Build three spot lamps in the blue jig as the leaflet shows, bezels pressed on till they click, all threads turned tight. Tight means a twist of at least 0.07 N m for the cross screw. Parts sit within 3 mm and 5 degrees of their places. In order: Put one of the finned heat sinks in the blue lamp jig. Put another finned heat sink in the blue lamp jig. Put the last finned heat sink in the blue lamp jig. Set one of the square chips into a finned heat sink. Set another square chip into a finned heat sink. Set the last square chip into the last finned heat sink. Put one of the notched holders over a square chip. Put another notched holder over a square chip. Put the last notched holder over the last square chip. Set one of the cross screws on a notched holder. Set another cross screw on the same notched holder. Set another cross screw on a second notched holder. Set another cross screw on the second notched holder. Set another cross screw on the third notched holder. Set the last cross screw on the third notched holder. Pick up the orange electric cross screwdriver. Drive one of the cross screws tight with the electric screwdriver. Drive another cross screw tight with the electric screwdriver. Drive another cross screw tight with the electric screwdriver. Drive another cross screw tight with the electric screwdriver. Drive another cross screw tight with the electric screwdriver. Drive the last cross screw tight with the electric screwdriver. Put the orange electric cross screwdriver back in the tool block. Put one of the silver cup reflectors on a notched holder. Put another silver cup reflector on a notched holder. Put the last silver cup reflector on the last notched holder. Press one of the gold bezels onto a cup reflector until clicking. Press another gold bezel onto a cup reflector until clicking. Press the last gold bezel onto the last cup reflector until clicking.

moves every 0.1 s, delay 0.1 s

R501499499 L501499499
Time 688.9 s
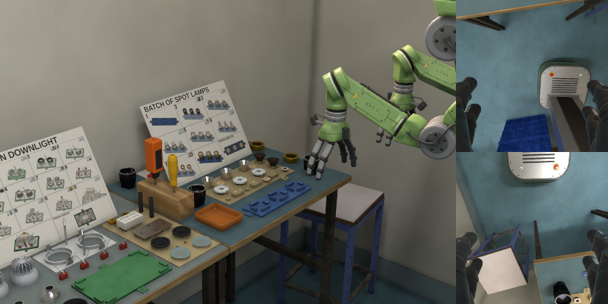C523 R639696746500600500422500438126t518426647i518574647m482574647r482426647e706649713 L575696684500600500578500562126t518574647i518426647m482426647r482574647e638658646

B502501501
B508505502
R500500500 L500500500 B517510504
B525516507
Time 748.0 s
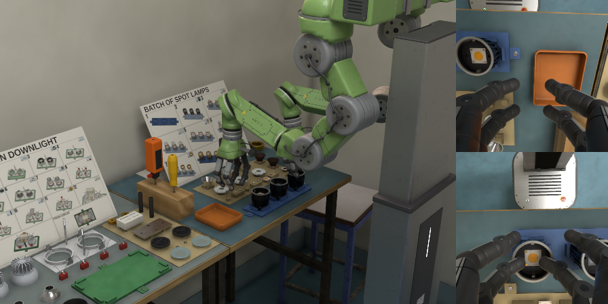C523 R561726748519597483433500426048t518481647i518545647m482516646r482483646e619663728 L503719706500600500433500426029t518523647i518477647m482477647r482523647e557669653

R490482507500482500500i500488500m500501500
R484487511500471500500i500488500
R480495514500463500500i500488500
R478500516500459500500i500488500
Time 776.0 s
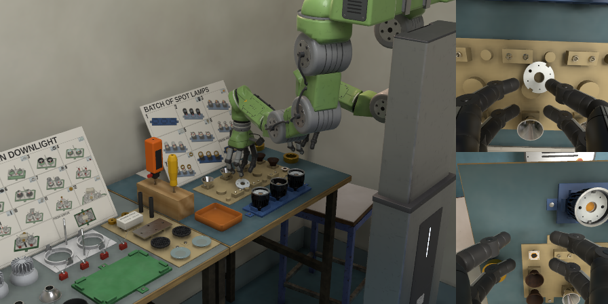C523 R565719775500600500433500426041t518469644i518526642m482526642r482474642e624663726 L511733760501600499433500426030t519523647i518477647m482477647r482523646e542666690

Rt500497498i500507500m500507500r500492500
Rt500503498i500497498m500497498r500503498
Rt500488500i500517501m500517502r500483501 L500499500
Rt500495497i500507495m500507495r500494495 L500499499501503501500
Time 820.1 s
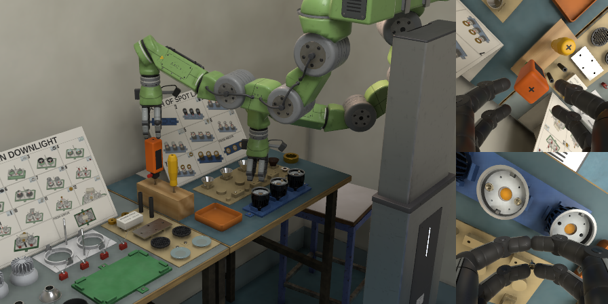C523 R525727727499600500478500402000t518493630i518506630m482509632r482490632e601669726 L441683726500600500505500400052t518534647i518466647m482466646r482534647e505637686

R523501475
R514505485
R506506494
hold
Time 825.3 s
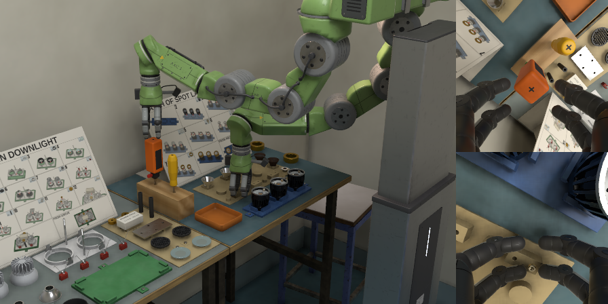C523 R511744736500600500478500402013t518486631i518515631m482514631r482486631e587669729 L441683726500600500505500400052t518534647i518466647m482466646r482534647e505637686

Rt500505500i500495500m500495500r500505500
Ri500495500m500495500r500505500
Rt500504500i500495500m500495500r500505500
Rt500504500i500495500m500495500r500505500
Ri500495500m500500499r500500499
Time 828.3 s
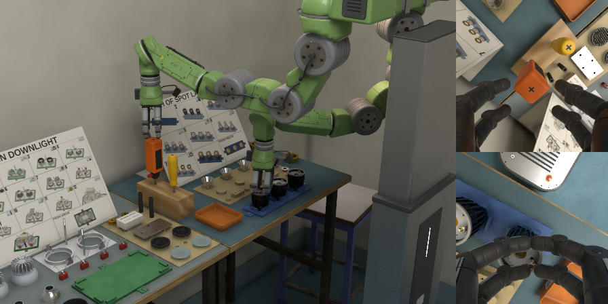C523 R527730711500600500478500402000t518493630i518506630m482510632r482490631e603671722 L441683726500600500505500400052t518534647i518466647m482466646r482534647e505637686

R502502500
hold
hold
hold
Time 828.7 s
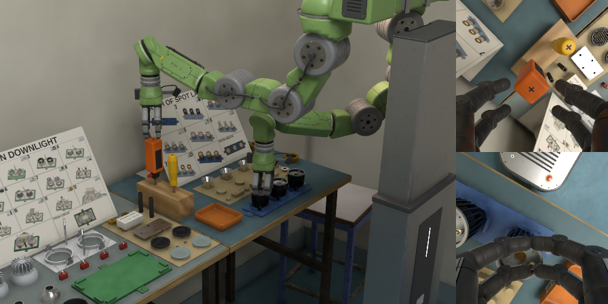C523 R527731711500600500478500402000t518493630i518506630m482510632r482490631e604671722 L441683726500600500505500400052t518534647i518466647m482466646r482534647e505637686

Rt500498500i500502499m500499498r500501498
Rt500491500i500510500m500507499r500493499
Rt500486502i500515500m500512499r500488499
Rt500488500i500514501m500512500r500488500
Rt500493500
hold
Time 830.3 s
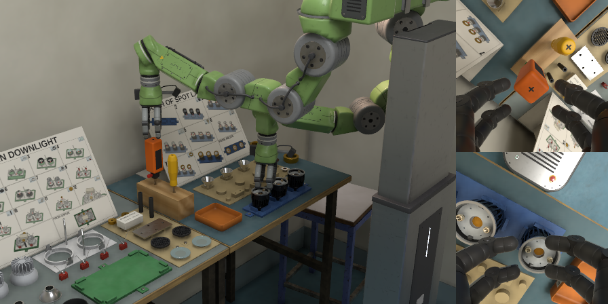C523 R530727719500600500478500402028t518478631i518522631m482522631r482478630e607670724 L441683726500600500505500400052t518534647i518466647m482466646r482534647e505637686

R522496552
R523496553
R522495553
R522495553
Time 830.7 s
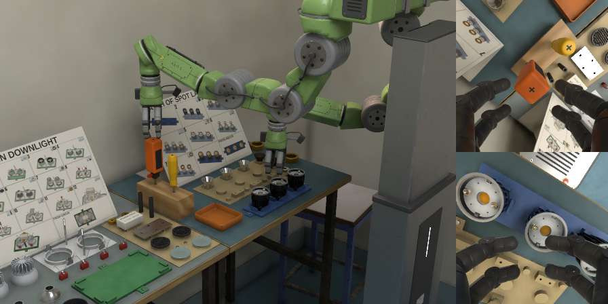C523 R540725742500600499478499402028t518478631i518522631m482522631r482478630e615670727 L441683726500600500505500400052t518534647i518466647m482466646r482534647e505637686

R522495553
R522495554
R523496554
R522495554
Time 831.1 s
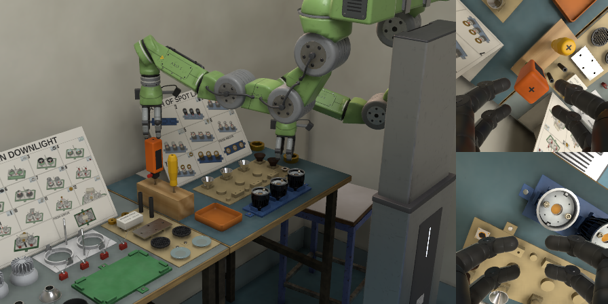C523 R550723765500600499478499402028t518478631i518522631m482522631r482478630e618669729 L441683726500600500505500400052t518534647i518466647m482466646r482534647e505637686

R522495554
R522495554
R522495553
R521495552
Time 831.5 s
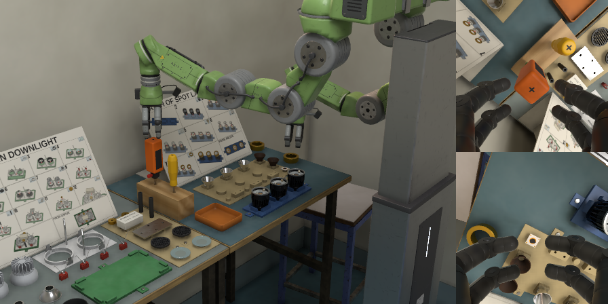C523 R560721788500600499478499402028t518478631i518522631m482522631r482478630e616667734 L441683726500600500505500400052t518534647i518466647m482466646r482534647e505637686

R519495547
R516496539
R511497526
R506498513
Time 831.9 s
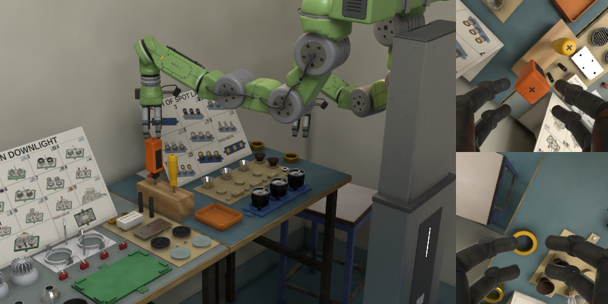C523 R568719807500600499478499402028t518478631i518522631m482522631r482478630e612665743 L441683726500600500505500400052t518534647i518466647m482466646r482534647e505637686

R503499504
hold
hold
hold
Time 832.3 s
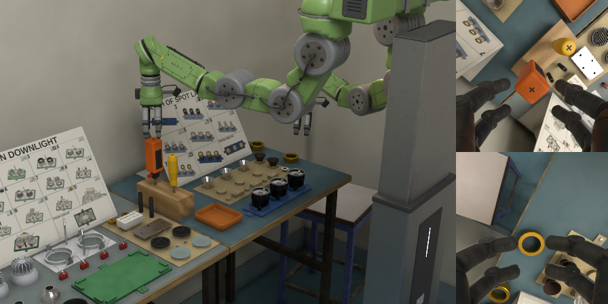C523 R569719809500600500478500402028t518478631i518522631m482522631r482478630e612664745 L442683726500600500505500400052t518534647i518466647m482466646r482534647e505637686

hold
R501499500t500494506i500506506m500506506r500494506
Rt500480514i500522515m500522515r500478515
Rt500462517i500540517m500540517r500460517
Rt500457510i500545510m500545510r500455510
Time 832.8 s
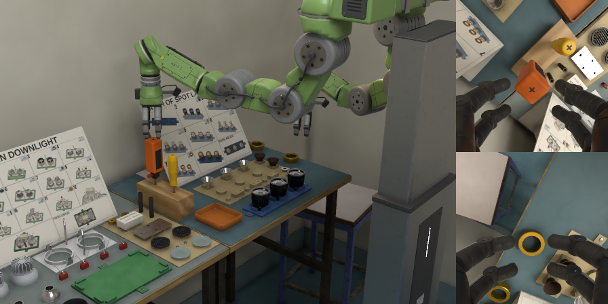C523 R569719809500600500478500402041t518471637i518528637m482529637r482471637e612664745 L441683726500600500505500400052t518534647i518466647m482466646r482534647e505637686

Rt500472503m500531502r500469502
Rt500483498i500516498m500515498r500484498
Rr500495499
hold
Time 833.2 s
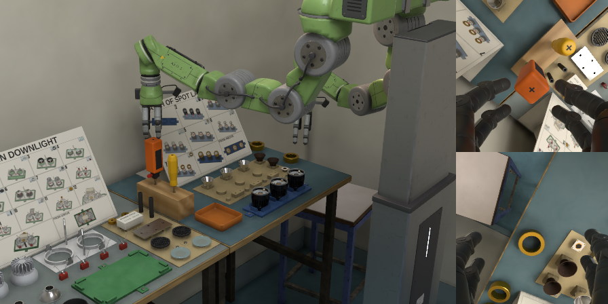C523 R569719809500600500478500402126t518430648i518573647m482572647r482428647e612664745 L442683726500600500505500400052t518534647i518466647m482466646r482534647e505637686

L501500499
Rm500501500 L501505499
L501511499
L501524500500499500500
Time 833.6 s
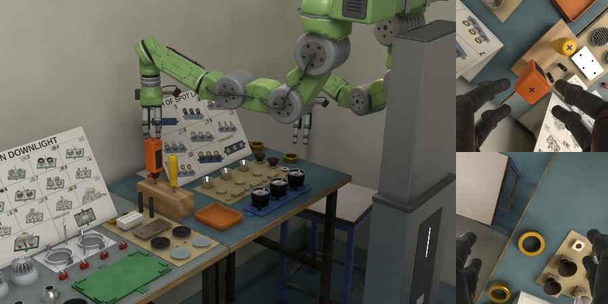C523 R569719809500600500478500402126t518426646i518574647m482574647r482426647e612664745 L441684726500600500505500400052t518534647i518466647m482466646r482534647e505638685

L501535500
L501541499
L501542499
L501537499
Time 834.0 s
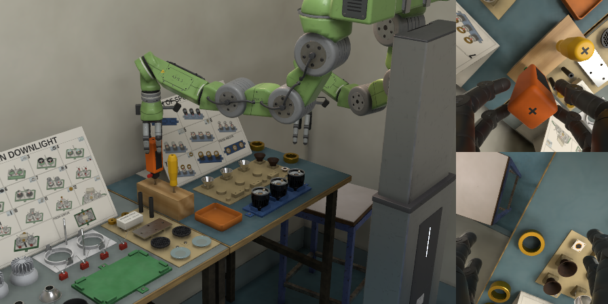C523 R569719809500600500478500402126t518426646i518574647m482574647r482426647e612664745 L441698726501600500506500400052t518534647i518466647m482466646r482534647e506644685

L502530499
L501519499
L501510499
L501504500
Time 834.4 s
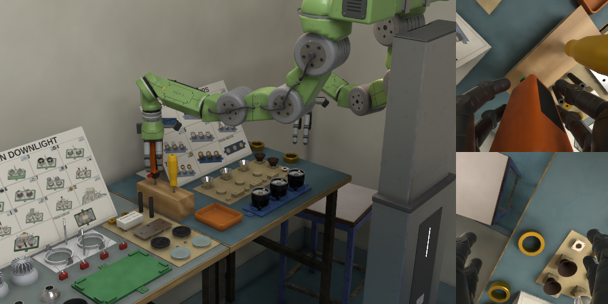C523 R569719809500600500478500402126t518426646i518574647m482574647r482426647e612664745 L441712726501600500506500400052t518534647i518466647m482466646r482534647e507649685

hold
hold
hold
Re499492501 Lt500497500i500503500m500502500r500497500e499500501
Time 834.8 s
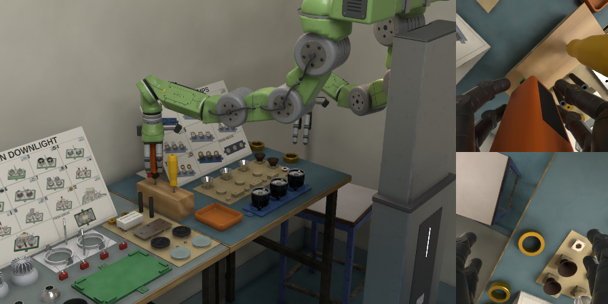C523 R569719809500600500478500402126t518426646i518574647m482574647r482426647e612664745 L441713726500600500506500400052t518534647i518466647m482466646r482534647e507650685

Lt500495500i500505500m500505500r500495500
Lt500495500
Lt500495500i500505500m500505500r500495500
Lt500495500i500505500m500505500r500495500
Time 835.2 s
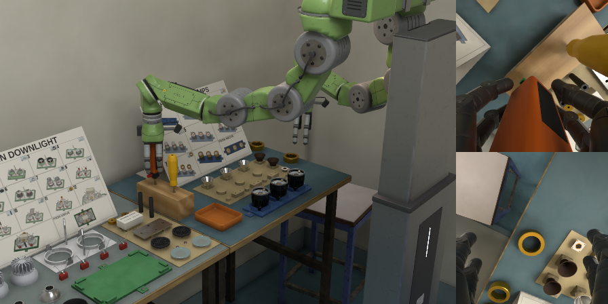C523 R569719809500600500478500402126t518426646i518574647m482574647r482426647e612662745 L441713726500600500506500400043t518530647i518470647m482470646r482530647e507650685

Lt500495500i500505500m500505500r500495500
Lt500495500i500505500m500505500r500495500
Lt500495500i500505500m500504500r500495500
Lt500495500i500505500m500504500r500495500
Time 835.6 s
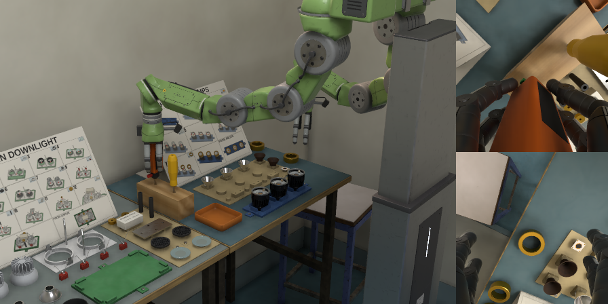C523 R569719809500600500478500402126t518426646i518574647m482574647r482426647e612662745 L441713726500600500506500400032t518524647i518476647m482475646r482524647e507650685

Lt500495500i500505500m500504500r500495500
Lt500495500i500505500m500504500r500495500
L501499499t500500499i500500499m500505500r500499500
Lt500492497i500512496m500511497r500489496
Lt500477489i500532484m500531485r500469484
Lt500471486i500539479m500537479r500461478
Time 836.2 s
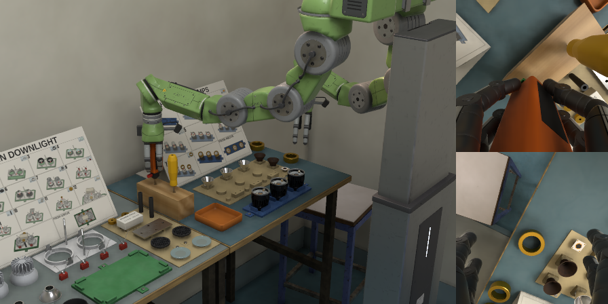C523 R569719809500600500478500402126t518426646i518574647m482574647r482426647e612662745 L441713726500600500506500400023t518519646i518480646m482480647r482520646e507650685

Lm500536480
Lt499475487m500535481r500464480
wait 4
L501497499
hold
hold
hold
Rt500506500i500494500m500494500r500506500 L501493499
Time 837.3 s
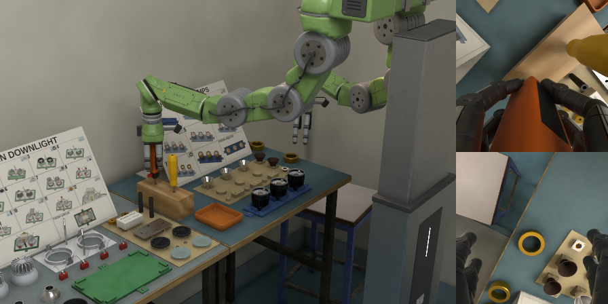C523 R569719809500600500478500402126t518426646i518574647m482574647r482426647e612662745 L441713726500600500506500400019t519516646i518482646m482481645r482517646e507650685

Rt500512500i500489500m500489500r500512500 L501487499
Rt500512500i500489500m500489500r500511500 L501479499
Rt500510500i500490499m500490499r500510499 L501471500t499474487i500539478m500537479r500463479
Rt500506500i500489500m500489500r500511500 L501467500t499471483i500543473m500541474r500459474
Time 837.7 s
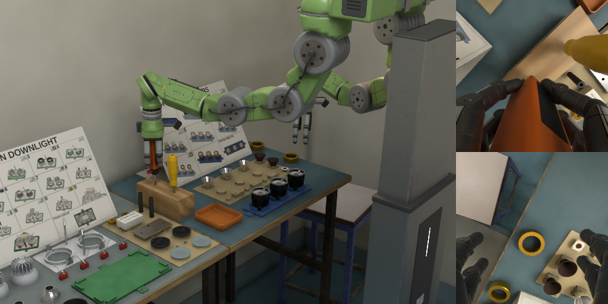C523 R569719809500600500478500402112t518436647i518564647m482564647r482436647e612662745 L441709726500600500506500400019t519516646i518482646m482481645r482517646e507649684

Rt500505500i500489500m500489500r500511500 L502467500t499467481i500546469m500545470r500455470
Rt500505500i500488500m500488500r500512500 L506469501500501500500t499466479i500548466m500546467r500453467
Rt500506500i500489500m500489500r500511500 L512471502500503500500
Rt500507500i500489500m500489500r500511500 L527478506499506500500
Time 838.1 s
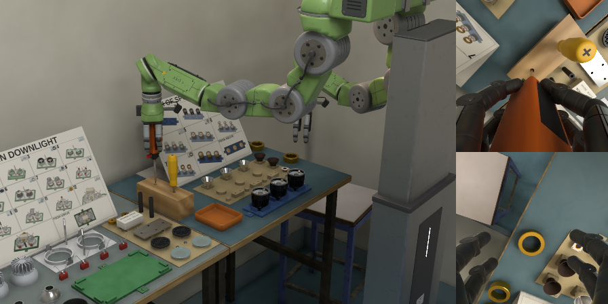C523 R569719809500600500478500402092t518444647i518552647m482552647r482449647e612662745 L442695726500600500505500400018t519516645i518482646m482482645r482517645e507644685

Rt500508500i500488500m500488500r500512500 L541487511499509499500
Rt500509500i500490500m500490500r500510500 L551494513500511499500
Rt500509500i500495500m500495500r500505500 L556497515500513499500
Rt500509500i500496500m500496500r500503500 L559499515500513499500
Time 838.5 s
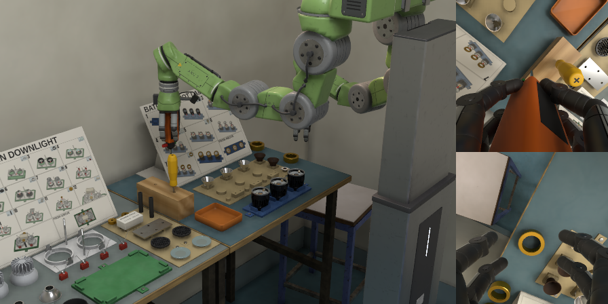C523 R569719809500600500478500402069t518453647i518538647m482538647r482462647e612662745 L457689730499600500493500400018t519516645i518482646m482482645r482517645e518645684

Rt500505500i500498500m500498500r500502500 L558500515500513499500
Rt500508499i500484497m500484497r500516497 L558500515499514499500
Rt500502500i500499500m500499500r500501500 L558500515499514499500
Rt500505499i500495499m500495499r500505499 L559500516500513499500
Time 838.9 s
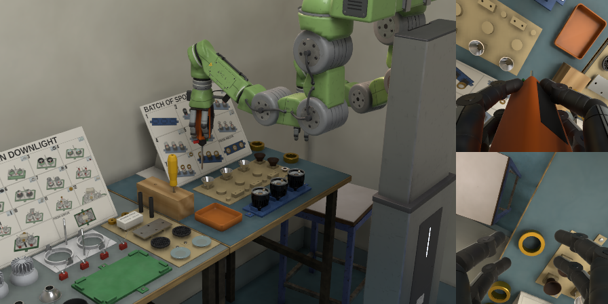C523 R569719809500600500478500402055t518462647i518533646m482533647r482467646e612662745 L482689736498600500473500404018t519516645i518482646m482482645r482517645e533648681

Rt500501500i500507501m500507501r500493501 L559500515500513499500
L559500515500514498500
L558499515500514498500
L558499515499513499500e517502500
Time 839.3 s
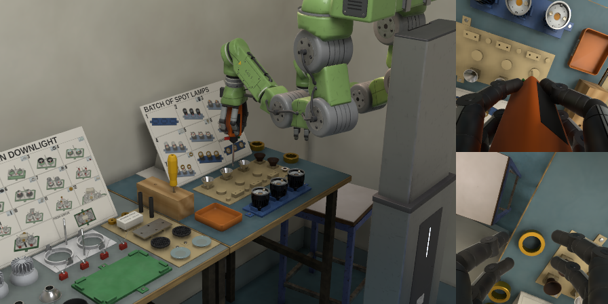C523 R569719809500600500478500402051t518466646i518532646m482533646r482467646e612662745 L508689743498600501454500411018t519516645i518482646m482482645r482517645e544649677

L559500515500513499500
L559500515500513499500
L558500514500513499500
L557500514500513499500
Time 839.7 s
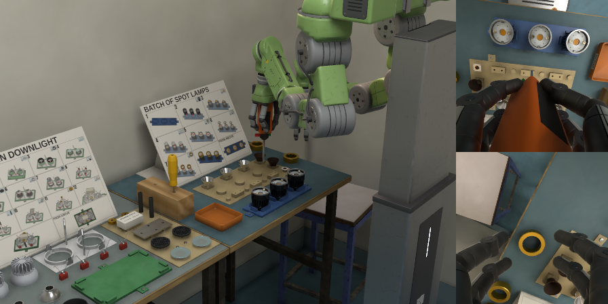C523 R569719809500600500478500402053t518465646i518534646m482534647r482466646e612663745 L533689749498600500438499422018t519516645i518482646m482482645r482517645e552650677

L554502513500513499500
L543508511500510499500
L531514507500507499500
L517513503501504499500t498467480i501548466m501546467r501454467
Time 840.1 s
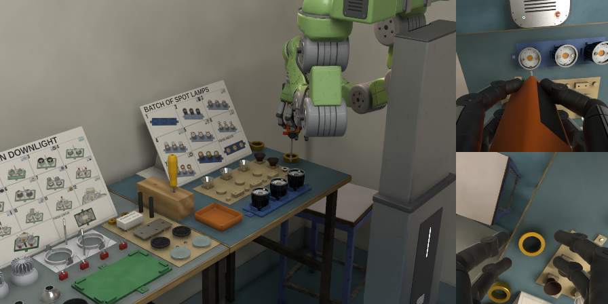C523 R569719809500600500478500402053t518465646i518534646m482534647r482466646e612663745 L555691754498600500425499434018t519516645i518482646m482482645r482517645e558650680

L506508500501502499500
L502504498
Li501548466m501546467r501454467
Li501548466m501546467r501454467
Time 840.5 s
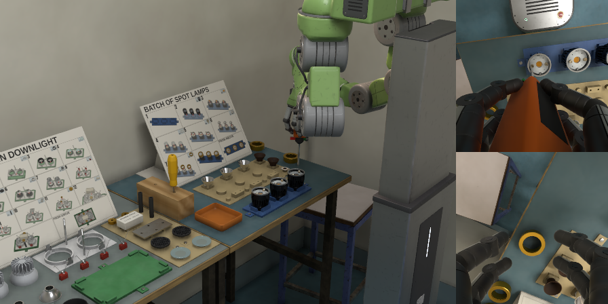C523 R569719809500600500478500402053t518465646i518534646m482534647r482466646e612663745 L559696755499600500422500437018t519516645i518482646m482482645r482517645e559652680

L500498499i501548466m501546467r501454467
Li501548466m501546467r501454467
Li501548466m501546467r501454467
R499499498 L500499498i501548466m501546467r501454467
L499500498i501548466m501546467r501454467
Li501548466m501546467r501454467
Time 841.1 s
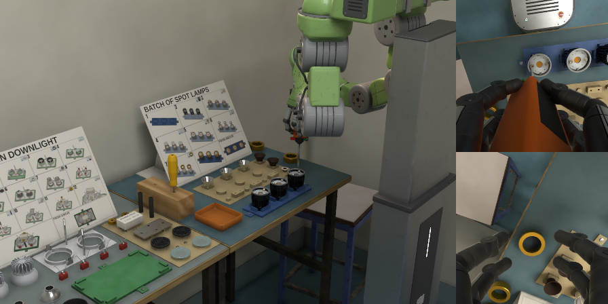C523 R569719809500600500478500402053t518465646i518534646m482534647r482466646e612663745 L559696755499600501422500437018t519516645i518482646m482482645r482517645e559652680

Li501548466m501546467r501454467
Li501548466m501547467r501454467
Li501548466m502547467r502454467
L502500497i502548466m502547467r502454467
L504504494i502548466m502546466r502454467
L505507494i502548466m502546466r502454467
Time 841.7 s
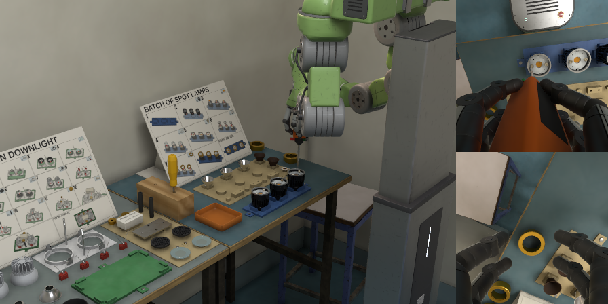C523 R569719809500600500478500402053t518465646i518534646m482534647r482466646e611663745 L559696755499600501422500437018t519516645i518482646m482482645r482517645e559653680

L503510496i502548466m502547466r502454467
L501511498i502548466m502547466r502454467
L500513498i502548466m502546466r502454467
L500516497t498467481i502547467m502546467r502454468
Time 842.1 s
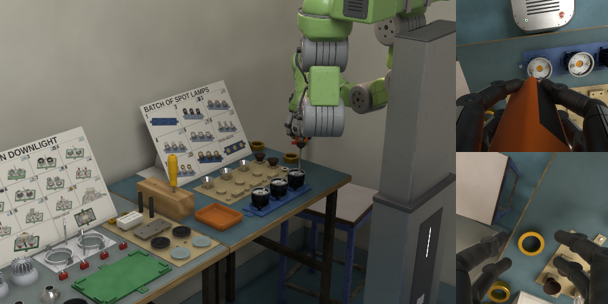C523 R569719809500600500478500402053t518465646i518534646m482534647r482466646e611663745 L561699754499600501422500437018t519516645i518482645m482482645r482517645e559655679

L499517497t499466479m500546468r500454467
hold
R499500501 L499515498
L499514497
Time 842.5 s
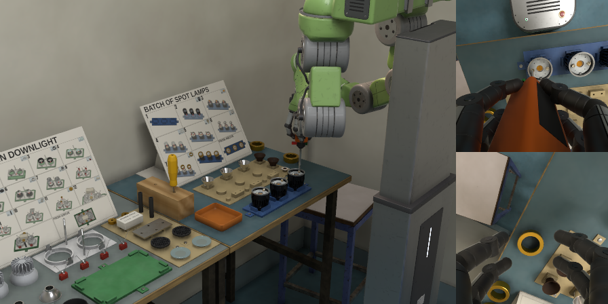C523 R569719808500600500478500402053t518465646i518534646m482534647r482466646e611663745 L561699754499600502422500437018t520516645i518482645m482482645r482517645e559655679

L500513497
L500512497
hold
hold
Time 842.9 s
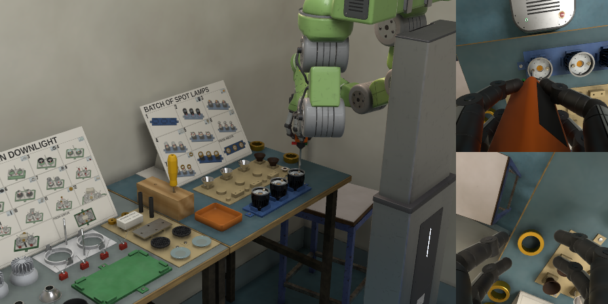C523 R569719809500600500478500402053t518465646i518534646m482534647r482466646e611663745 L561700754499600501422500437018t520515645i518482645m482482645r482517645e559655679

hold
hold
hold
hold
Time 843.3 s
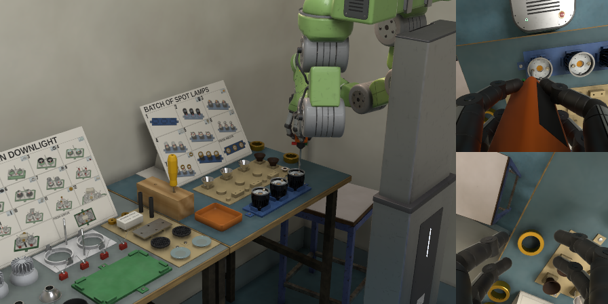C523 R569719809500600500478500402053t518465646i518534646m482534647r482466646e611663745 L561700754499600501422500437018t520515645i518482645m482482645r482517645e559655679

L500512497
hold
hold
hold
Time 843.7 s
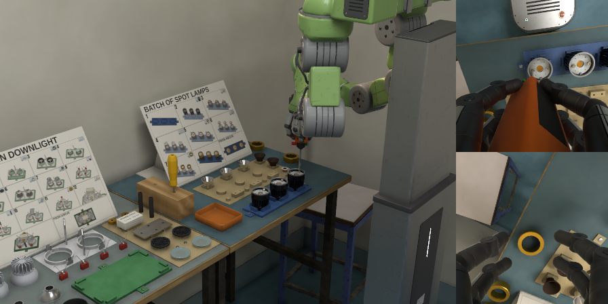C523 R569719809500600500478500402053t518465646i518534646m482534647r482466646e611663745 L561700754499600501422500437018t520515645i518482645m482482645r482517645e559655679

L500512497
hold
L500512497
hold
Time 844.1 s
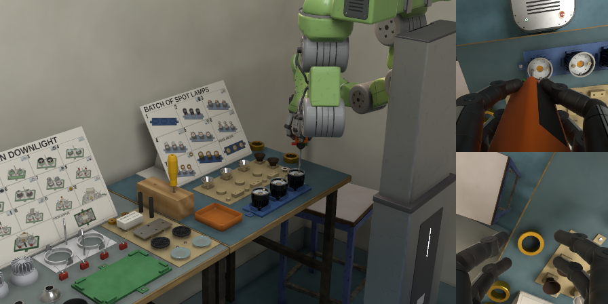C523 R569719809500600500478500402053t518465646i518534646m482534647r482466646e611663745 L561700754499600501422500437018t520515645i518482645m482482645r482517645e559655679

L500513497
hold
L500512497
L500512497499500500500
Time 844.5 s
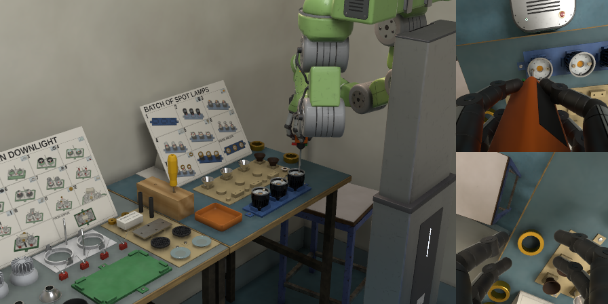C523 R569719809500600500478500402053t518465646i518534646m482534647r482466646e611663745 L561700754499600501422500437018t520515645i518482645m482482645r482517645e559655679

L499512497
hold
hold
L500512497
